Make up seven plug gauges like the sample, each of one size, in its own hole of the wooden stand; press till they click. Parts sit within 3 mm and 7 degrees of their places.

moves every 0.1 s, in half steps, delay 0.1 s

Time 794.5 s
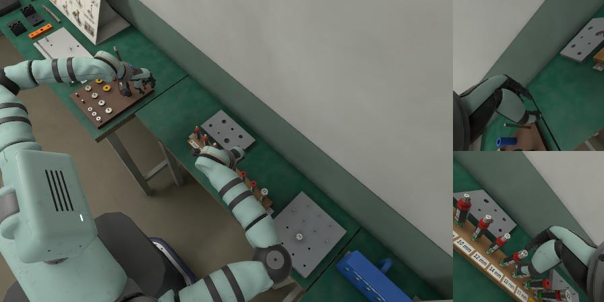C563 R504730354500600501573500569017t513519604i513560605m505537562e523687271 L427722424500600500427500432017t513481604i513440606m505463562e338674390

R526464453
R542480427
R551490416
R553496413
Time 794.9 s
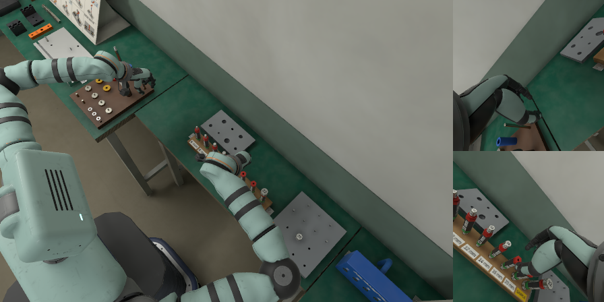C563 R509724345500600501573499569018t513518604i513561605m505537562e527683261 L427722424500600500427500432017t513481604i513440606m505463562e338674390

R553498413
R552502414
R551516416
R549530420
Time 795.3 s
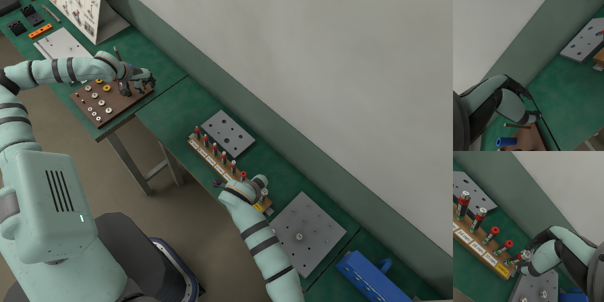C563 R521724326500600502573499569018t513518604i513561605m505537562e530681239 L427722424500600500427500432017t513481604i513440606m505463562e338674390

R544546428
R539558437
R532560447
R524556456
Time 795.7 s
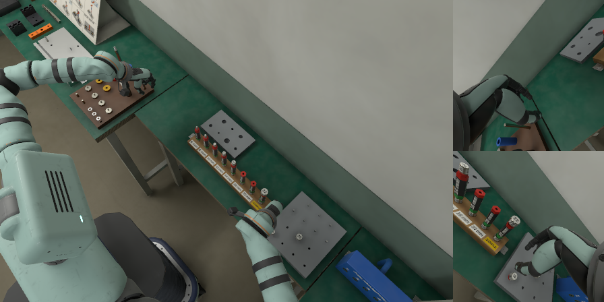C563 R531734310500600501573499569018t513518604i513561605m505537562e528683220 L427722424500600500427500432017t513481604i513440606m505463562e338674390

R515546474
R506536489
R500522496
R498508499
